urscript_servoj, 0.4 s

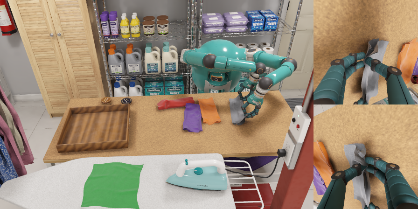R joints 144 10 -88 65 113 -102 -6, 425 133 51, -1 -31 -95, 0 95 -31, 0, tips 0 -6 143, 12 7 145, -12 7 145. L joints 126 64 -84 81 -63 78 -46, 599 134 49, 0 -30 -95, 1 -95 30, 0, tips 0 7 142, 12 -9 144, -12 -10 145. Torso joints 334. Base. Camera 1969 -216 1102, -81 -12 -58, -11 99 -5
servoj([2.5159, 0.1659, -1.5337, 1.1383, 1.9734, -1.7823, -0.1052]) # right
rq_move(255) # right
set_thumb([0.000, -0.006, 0.143]) # right
set_index([0.012, 0.007, 0.145]) # right
set_middle([-0.012, 0.007, 0.145]) # right
servoj([2.2026, 1.1120, -1.4741, 1.4145, -1.1078, 1.3645, -0.8066]) # left
rq_move(255) # left
set_thumb([0.000, 0.007, 0.142]) # left
set_index([0.012, -0.009, 0.144]) # left
set_middle([-0.012, -0.010, 0.145]) # left
set_torso([0.334])
set_base([0.000, 0.000, 0.0000])

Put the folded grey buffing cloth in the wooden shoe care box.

servoj([2.5226, 0.2093, -1.5167, 1.1855, 1.9780, -1.7801, -0.0931]) # right
set_thumb([0.000, 0.010, 0.134]) # right
set_index([0.012, -0.006, 0.138]) # right
set_middle([-0.012, -0.007, 0.139]) # right
servoj([2.2283, 1.0892, -1.4743, 1.4001, -1.1130, 1.3894, -0.7861]) # left
set_thumb([0.000, -0.007, 0.134]) # left
set_index([0.012, 0.003, 0.139]) # left
set_middle([-0.012, 0.004, 0.139]) # left
set_base([0.000, 0.000, -0.0001])
